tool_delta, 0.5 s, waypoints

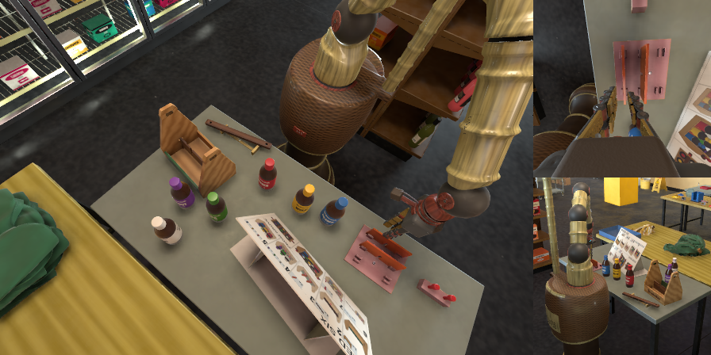R 425 703 181, 1 100 1, -61 1 -80, 22. Base. Camera 812, 6 89 44, 100 -6 0

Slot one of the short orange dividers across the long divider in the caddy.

R501506541500499499500 B500500500
